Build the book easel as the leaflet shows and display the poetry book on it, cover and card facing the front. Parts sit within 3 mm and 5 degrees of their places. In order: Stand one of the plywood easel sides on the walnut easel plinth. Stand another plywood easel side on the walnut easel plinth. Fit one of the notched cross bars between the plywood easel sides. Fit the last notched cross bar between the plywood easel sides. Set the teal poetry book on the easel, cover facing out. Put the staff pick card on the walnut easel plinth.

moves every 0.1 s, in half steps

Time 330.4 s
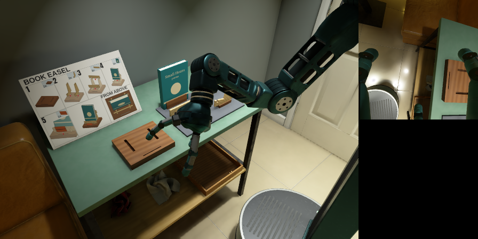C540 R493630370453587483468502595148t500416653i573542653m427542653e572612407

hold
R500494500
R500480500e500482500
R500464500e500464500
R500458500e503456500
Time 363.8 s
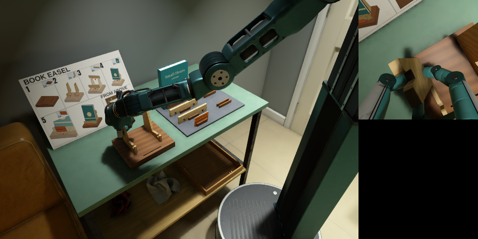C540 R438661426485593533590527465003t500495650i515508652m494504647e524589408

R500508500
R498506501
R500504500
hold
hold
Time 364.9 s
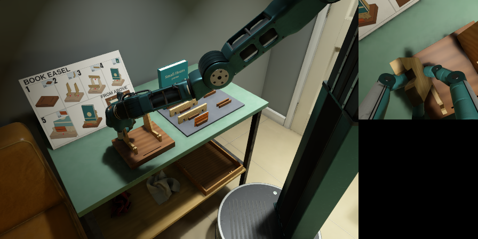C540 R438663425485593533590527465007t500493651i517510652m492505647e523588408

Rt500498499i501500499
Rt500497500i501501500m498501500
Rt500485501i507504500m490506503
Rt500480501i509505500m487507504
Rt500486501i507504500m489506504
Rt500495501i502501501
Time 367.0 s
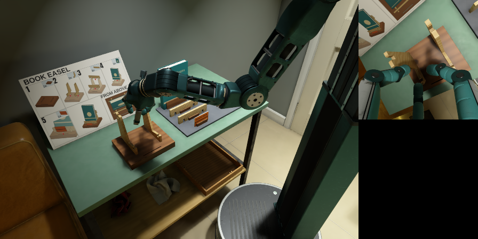C540 R459639426469591527582540458034t500475653i522513652m478513652e554611412

R590504591484516511500
R583514595483516507500
R576524598482516503500
R571532599480518499500
R569538598481520497500
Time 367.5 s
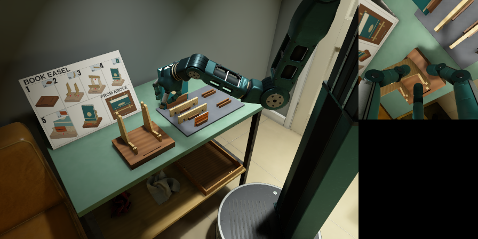C540 R481643451467593516572536440034t500475653i522513652m478513652e574616419

R564542599478520493500
R560546597477518492500
R552544588478516489500
R545542578476514487500
R535538564478512486500
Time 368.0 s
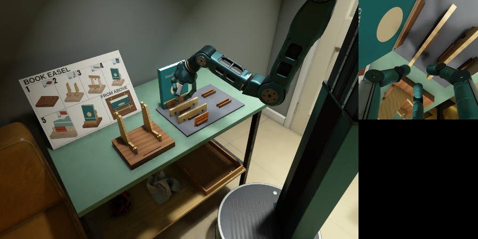C540 R496655474476597499564515424034t500475653i522513652m478513652e574616425

R524534549479508488500
R513526530485504489500
R507516517490502492500
R503508508495502496500
hold
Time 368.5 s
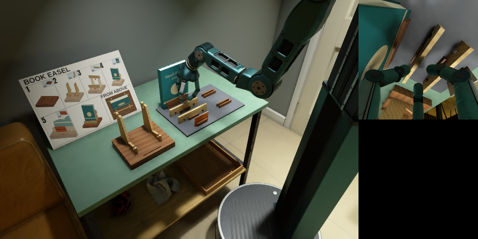C540 R500661482483598487561500421034t500475653i522513652m478513652e569614432

hold
hold
R499510498
R496520498
R498532497
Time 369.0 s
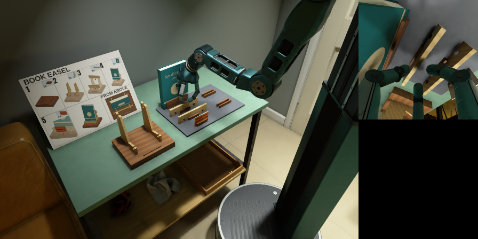C540 R500664481483598487561500420034t500475653i522513652m478513652e569614432

R496538498t500503500i498499500m502499500
R498538497t500505500i496498500m504498500
R496530498t500505500
R498522497i496498500m504498500
R499512498t500505498i494497498m506497498
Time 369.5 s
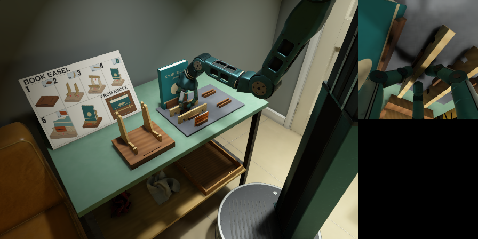C540 R499672481483598487561500420024t500480653i518510652m482510652e569614431

R500506500t500501500i499499500m501499500
R500502500i499500500
Rt500498501
Rt500502500i499499500m501499500
Rt500505500i497498500m504498500
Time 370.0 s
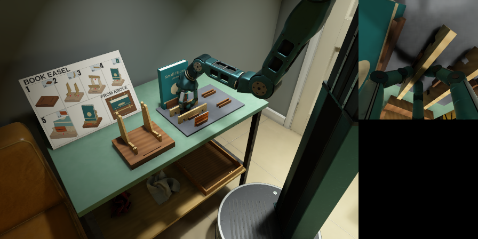C540 R499672481483598487561500420020t500482653i516509652m484509652e569614431

hold
Rt500505500i497498501m504498501
Rt500500499i496498500m504498500
Ri496498500m505497500
Ri499500499m506497499
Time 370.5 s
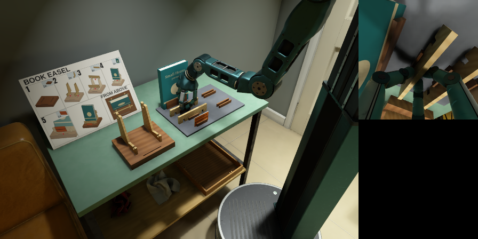C540 R499672481483598487561500420013t500483653i512507653m489507653e569614431

Rm506497500
Rt500501500i501501500m506497499
Rt500501500m506497499
Rt500509496i490494495m511494493
Rt500518490i480489487m519489485
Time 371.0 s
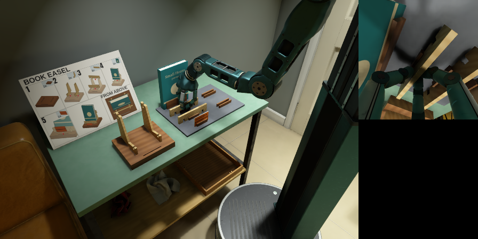C540 R499672481483598487561500420007t500483653i509505650m494504653e570614431

R500498500t500524486i474485481m526485478
R500490500i480488486m524486480
R500480500t500523487i482489487
R500474500i480488485m523486481
R500472500i480488484m523486481
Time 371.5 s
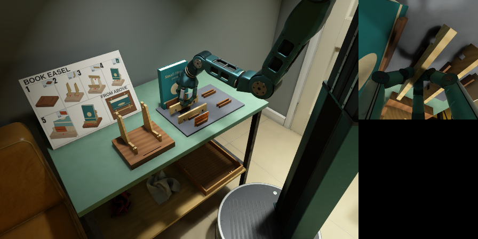C540 R499668481483598488561500420003t500484652i506503649m495503652e570614431

R500476500
R500484500
Rm523485481
Rm522485481
Rm522485481
Rm522485481
R499498498m522485481
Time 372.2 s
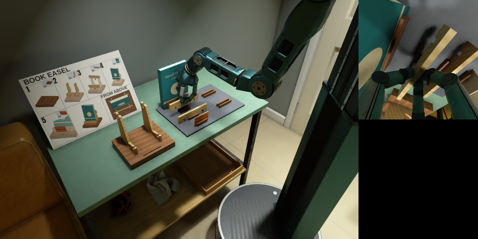C540 R499666481483598487561500420003t500484652i506503649m495503651e569614431

R495490486m522485481
R488480469500500503500m522485481
R482472447502498506500m522485482
R477466428501498509500m522485482
R469462410500498510500m521485482
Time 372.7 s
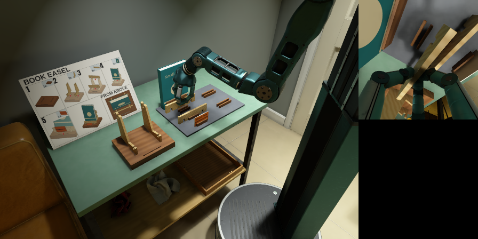C540 R494659468479597488561504421003t500484652i506503649m495503652e572615427

R461462398500498510500m521484482
R456466392499498508500m521484482
R452474392497498507500m521484482
R446480394497498507500t501523487m521484482
R440486396500500503500t501523487m521484482
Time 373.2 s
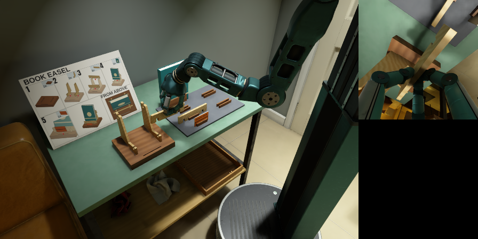C540 R481651440472595488562508422003t500484652i506503649m495503651e571616420

R433494400500502497500t501523487m521484482
R429500408501502494500m521484482
R432506423500502490500m520484482
R439514440501502487500m520484482
R455518460502502489500t501523486m520484482
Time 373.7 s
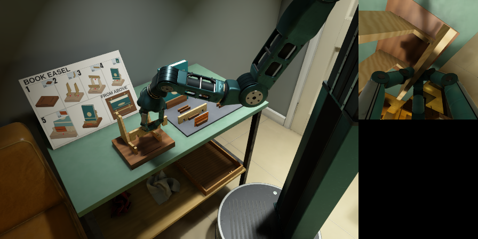C540 R464653419480597490561504421003t500484652i506503649m495503651e553610415

R471520476503502491500t501523487m520483483
R488520489501502494500t501523487m520483483
R496516498t501523487m520483483
R501510502t501523487m520483483
Rt501523487m520483483
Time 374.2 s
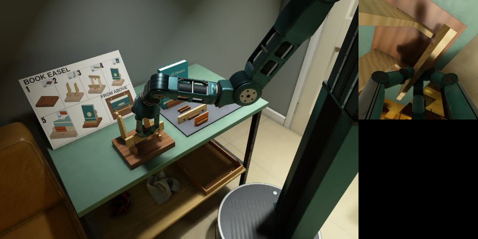C540 R462657417483598491560502420003t500484652i506503649m495503652e547608413

Rt501523487m519483483
R500500500t501523486m519483483
Rt501524486m519483483
Rt501524486m519483483
Rt501524486m519483483
R502502499t501524486m519483483
R503504500500498500500t501524486m519483483
R503508500t501524486i480488484m518483483
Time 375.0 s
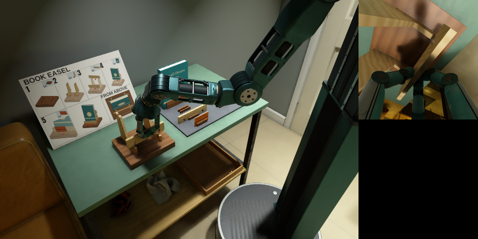C540 R462658417483598490560502420003t500484652i506503649m495503652e548608413

R500510500t501524486i480488484m518483484
R500512500t501524486i480487484m518482484
R500512500t501524486i480487484m518482484
R500516500t501524486i480487484m518482484
R500518500t501524486i480487483m518482484
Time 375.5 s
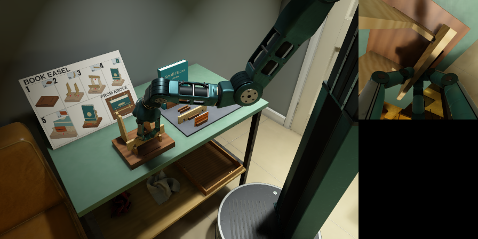C540 R462662417483598490561502420003t500484652i506503649m495503652e548608413

R500516500t501524486i480487483m518482484
R500516500t500522488i480488484m525486479
R500516500
R500518500
R500516500
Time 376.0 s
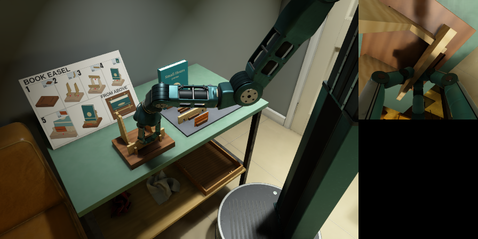C540 R462667417483598490561502420003t500484652i506503649m495503651e548608413

R500512500
R500508500
R500506500
hold
hold
Rt500517491i484491489m519489486
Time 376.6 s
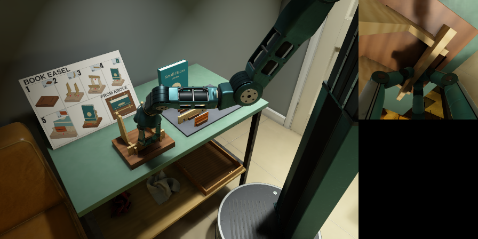C540 R462668417483598490561503420003t500484652i506503649m495503651e548608413

Rt500506498i494497497m507496496
Rt500499500i501500500m499500500
Rt500499500
Rt500499499i502501499m499501499
Rt500499499m498501499
Rt500495500i506504501m493504500
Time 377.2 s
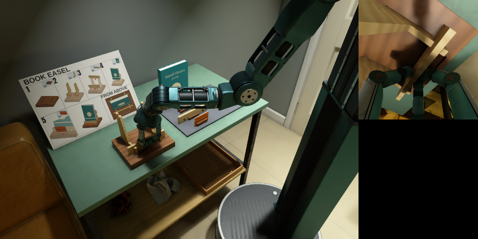C540 R462668417483598490561502420009t500480652i508505649m492505651e548608413

Rt500490500i512507503m484509501
Rt500492500i512507503m486508501
Rt500497500m491505501
Rt500502500
Rt500503500
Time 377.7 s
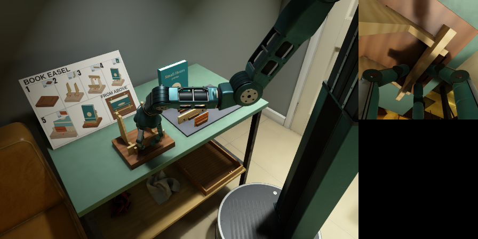C540 R462668417483598490561502420034t500473652i521512652m478513652e548608413

hold
hold
R501480502
R506458505
R522448514500500507500
R544448525499500516500
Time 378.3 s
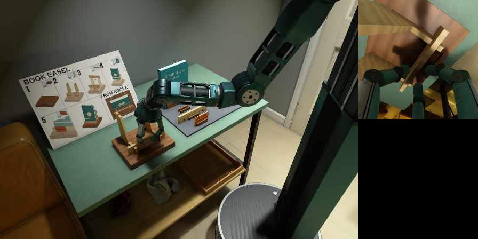C540 R464661419481598491560504420033t500475652i521512652m478513653e551609414

R574464551499500520500
R594482576499500520500i501501500
R600496594498502514500
R594502600497502507500
R586508603500502500500
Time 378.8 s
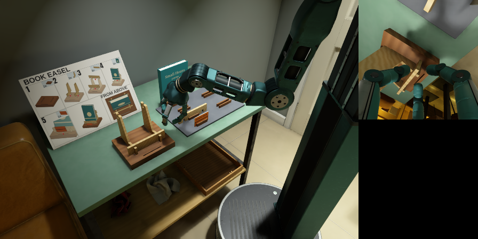C540 R486656438468594489559511420034t500475652i522513652m478513653e578617418

R582510604501502494500
R576512598500502490500
R569512588500502486500
R556512573499500484500
R543512558499498484500
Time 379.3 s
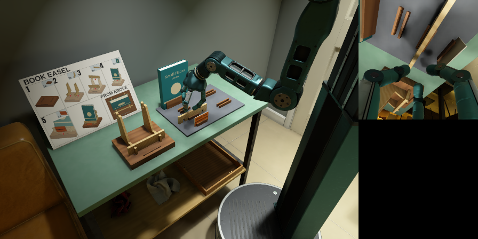C540 R505659462476596488559505419034t500475652i522513652m478513653e583617419

R529512541500496486500
R517510525499498488500
R508506511
hold
hold
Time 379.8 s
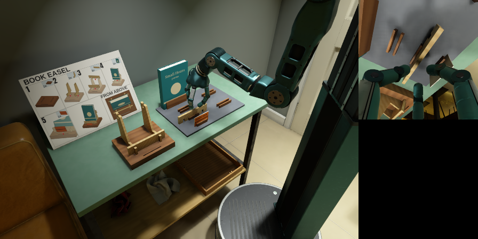C540 R510661469484598487560500420034t500475652i522513652m478513653e581617421

hold
R499510498
R498520497
R496532498500498500500
R496538498t500502500i498499500m503499500
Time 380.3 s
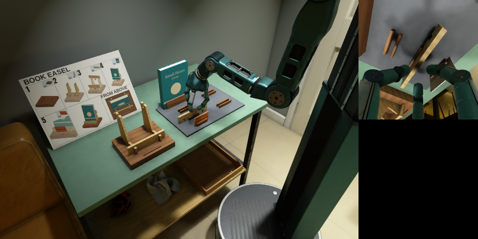C540 R509666468484598487561499421034t500475652i522513652m478513653e581617421

R496536498t500504500i496498500m504497500
R498530497t500504500
R498522497t500504500i496498500m503498500
R499514498t500502499i497498499m504498498
Rt500508497i490494496m511494495
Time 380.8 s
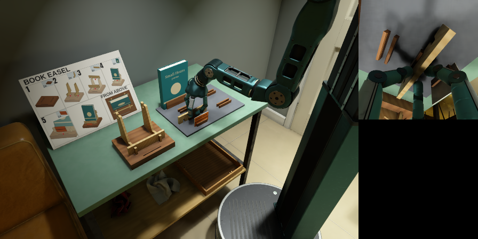C540 R509672468484598487561499421022t500480652i517510652m484509652e581617421

Rt500501500i499499500m502499499
Rt500504499i495497498m505497498
Rt500510496i489494494m511493494
R500500500t500518491i479488486m521488486
Rt500518490i481489487m520488486
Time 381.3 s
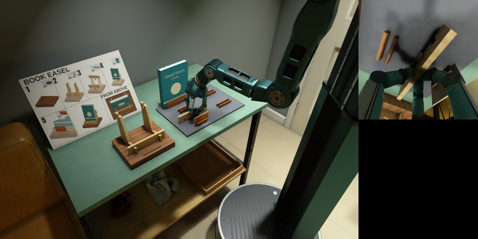C540 R509672468484598487561500421005t500484651i507504647m493504647e581617421

R500498500t500521489i485491490m517490489
R500490500t500521488m515491490
R500480500i487491491m515491490
R500474500t500522488i487491491m515490489
R500472500i487491491m514490489
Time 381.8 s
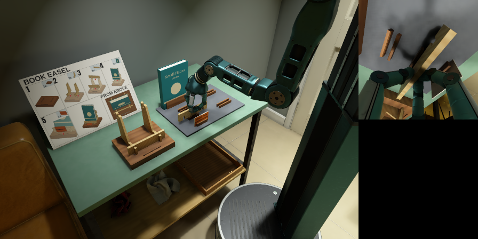C540 R509668468484598487561500421004t500484651i506504647m494504648e581617421

R500476500i487491490m514490489
R500484500i487490490m514490489
R500492500i488490491m514489490
Ri488490491m514489490
Rt500522487i488490491m513489489
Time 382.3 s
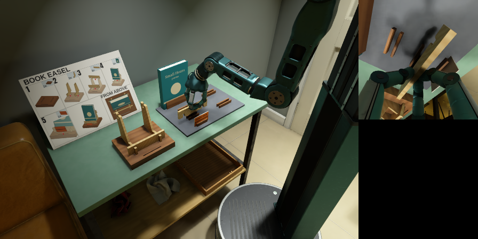C540 R509665468484598487561500421004t500484651i506504648m494504648e581617421

Ri488490491m513489489
R499498498i488489491m513488489
R489490491498500501500i489489491m513488489
R475476481496500505500i489489491m513488489
R459460470495500506500i489489491m512488489
R445448460494500509500i489488491m512487489
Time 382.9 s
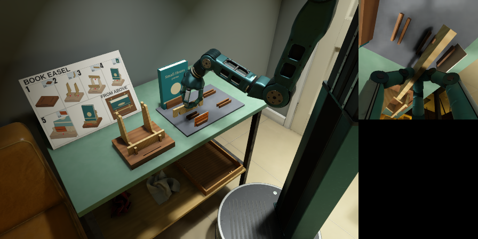C540 R502659463480597485561500420004t500484651i506504648m494504648e579617422

R433436449492498510500i490488491m512487489
R424428443491498508500i490488491m512487489
R418426442493500507500t500523487i490488492m512487490
R414428443493500505500i490488492m511487490
R411430445i491488492m511487490
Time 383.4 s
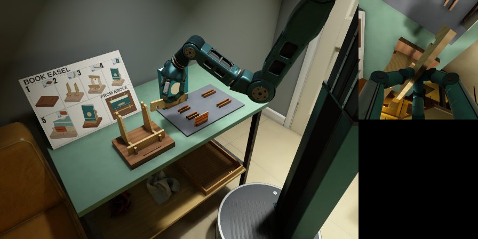C540 R481640448474594479561499421004t500484651i506504648m494504648e565614425

R407434448500498500500i491488492m511487490
R401444452503500498500i491488492m511487490
R397456460507500493500t500523486i491488492m511487490
R401474469509500492500i491488492m510487490
R414492477511502492500i492488492m510486490
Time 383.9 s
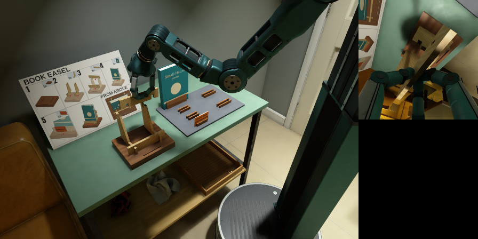C540 R455629438479597484561500421004t500484651i506504648m494504648e539602424

R438510485510502493500i492488492m510486490
R460520491507500495500i492488492m510486490
R482522498503500498500i492488493m510486491
R496518501i493488493m509486491
R500512500i493488493m509486491
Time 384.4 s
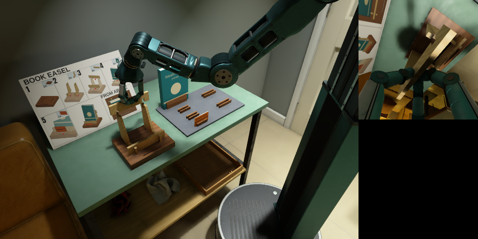C540 R448634436483598488561501421004t500484651i506504648m494504648e531596422

Ri493487493m509486491
Ri493487493m509486491
Ri494487493m509486491
Ri494487493m508486491
Ri494487494m508486492
Ri494487494m508486492
R501500502500500497500i495487494m508486492
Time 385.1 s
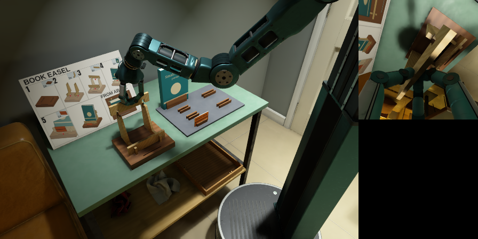C540 R448634436483598488561501421004t500484651i507504648m494504648e531597422

R501502502501500494500t500524485i495487494m508486492
R500506500i495487494m507485492
R500510500i495487494m507485492
R500512500i495487494m507485492
R500512500i495487494m507485492
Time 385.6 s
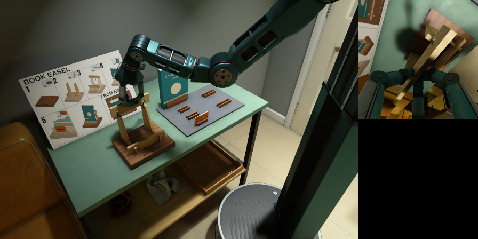C540 R448636436485598488561500421004t500484651i507504648m494504648e531596422

R502516499i496487494m507485492
R502518499i496487494m506485492
R500516500i496487494m506485492
R498516501i496487494m506485492
R501518502i497487495m506485493
